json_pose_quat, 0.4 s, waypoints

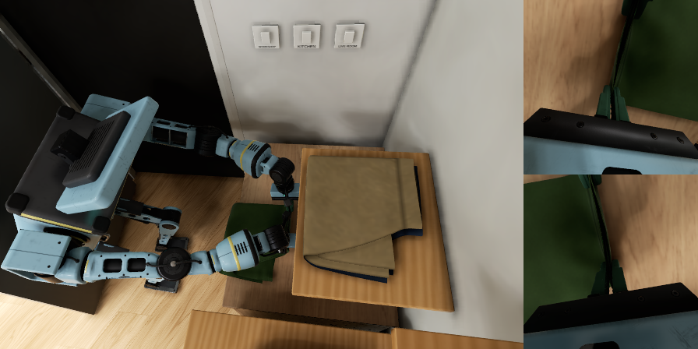R 723 -33 654, 11 29 -95, 99 -1 12, 7. L 726 101 663, 12 -23 -97, -99 1 -12, 4. Base. Camera 795 -425 1817, -15 50 -86, 99 11 -10
{"right": {"position": [0.723, -0.033, 0.654], "rotation": [0.062, -0.697, -0.699, -0.145], "gripper": 0.007}, "left": {"position": [0.726, 0.101, 0.663], "rotation": [0.038, 0.694, -0.708, 0.124], "gripper": 0.004}, "base": [0.000, 0.000, 0.000]}

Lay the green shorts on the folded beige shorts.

{"right": {"position": [0.731, -0.033, 0.654], "rotation": [0.056, -0.696, -0.699, -0.151], "gripper": 0.038}, "left": {"position": [0.736, 0.100, 0.663], "rotation": [0.031, 0.693, -0.708, 0.131], "gripper": 0.038}}
